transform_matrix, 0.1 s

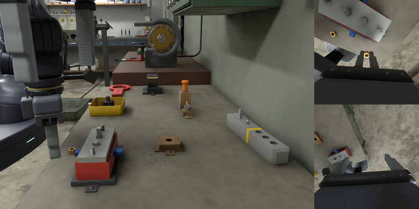R 530 -252 273, 0 0 -100, 0 -100 0, 110. L 393 -113 75, 0 0 -100, 61 -79 0, 16. Camera 722 -527 313, -25 93 -28, 97 26 -1
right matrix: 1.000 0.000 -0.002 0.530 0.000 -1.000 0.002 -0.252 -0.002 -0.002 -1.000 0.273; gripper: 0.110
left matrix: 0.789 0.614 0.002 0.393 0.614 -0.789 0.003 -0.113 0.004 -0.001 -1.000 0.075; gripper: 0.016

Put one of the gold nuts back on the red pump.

right matrix: 1.000 0.000 -0.001 0.530 0.000 -1.000 0.001 -0.252 -0.001 -0.001 -1.000 0.273
left matrix: 0.455 0.890 0.000 0.419 0.890 -0.455 0.005 -0.105 0.004 -0.002 -1.000 0.108; gripper: 0.000
